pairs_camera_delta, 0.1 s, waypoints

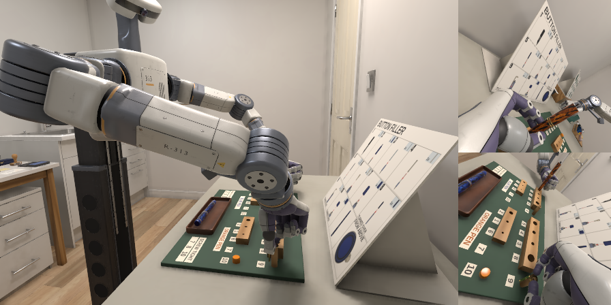R 89 184 501, 3 98 18, 47 -18 87, 2, tips 18 34 106, 19 58 107, 6 44 70, -10 40 62, -21 39 56. L 177 68 870, -58 16 -80, -81 -16 56, 9, tips 16 -33 125, 24 -56 126, 7 -57 125, -10 -43 56, -22 -41 51. Base. Camera 1121, -3 -98 -18

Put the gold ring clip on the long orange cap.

R: position x=+0 y=+0 z=+1 grip=-2 thumb thumb_x=+0 thumb_y=+3 thumb_z=-1 index index_x=+1 index_y=-3 index_z=-2 middle middle_x=+0 middle_y=+0 middle_z=-1 ring ring_x=+0 ring_y=+0 ring_z=+0 little little_x=+1 little_y=+0 little_z=+0 | L: position x=+0 y=-1 z=+0 rotation rx=-0.4 ry=+0.1 rz=-0.3 grip=-9 thumb thumb_x=+4 thumb_y=-24 thumb_z=-9 index index_x=-3 index_y=+14 index_z=-6 middle middle_x=-1 middle_y=+10 middle_z=-4 ring ring_x=+0 ring_y=+0 ring_z=+0 little little_x=+0 little_y=+0 little_z=+0 | base forward=+0 left=+0 turn_left=+0.0
